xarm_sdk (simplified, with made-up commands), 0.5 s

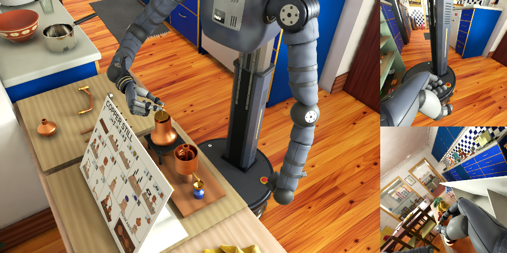R 472 6 1046, -42 88 -20, 90 43 1, 0, tips 16 35 125, 16 57 126, 6 44 68, -10 41 60, -21 41 54. L 113 366 584, -58 21 -79, 33 94 1, 37, tips 15 -21 124, 21 -72 126, 4 -73 125, -13 -73 121, -28 -75 109. Base. Camera 1017 637 1758, -53 -48 -70, -67 74 0
right.set_servo_cartesian([471.6, 6.5, 1046.0, 176.1, -78.6, 119.5])
right.set_gripper_position(2)
right.move_thumb(16.2, 35.0, 124.9)
right.move_index(15.9, 56.8, 126.2)
right.move_middle(6.3, 43.6, 67.9)
right.move_ring(-9.7, 41.5, 60.0)
right.move_little(-21.2, 40.7, 54.4)
left.set_servo_cartesian([112.9, 366.5, 584.0, 179.0, -38.1, 161.3])
left.set_gripper_position(327)
left.move_thumb(15.3, -20.6, 124.5)
left.move_index(21.1, -72.4, 125.5)
left.move_middle(4.0, -72.8, 125.2)
left.move_ring(-12.5, -73.2, 121.3)
left.move_little(-27.8, -75.0, 109.3)
base.move(0.0, 0.0, 0.0)

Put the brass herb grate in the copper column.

right.set_servo_cartesian([470.7, 6.4, 1043.0, 166.3, -80.8, 129.2])
right.set_gripper_position(0)
right.move_thumb(16.8, 41.1, 123.4)
right.move_index(16.5, 50.4, 124.5)
right.move_middle(6.3, 43.6, 67.6)
right.move_ring(-9.7, 41.4, 59.9)
right.move_little(-20.8, 40.7, 54.6)
left.set_servo_cartesian([112.7, 366.5, 584.1, 179.0, -38.2, 161.3])
left.set_gripper_position(331)
left.move_thumb(15.4, -20.5, 124.3)
left.move_index(21.0, -72.8, 125.2)
left.move_middle(4.1, -73.0, 125.3)
left.move_little(-27.8, -75.1, 109.3)
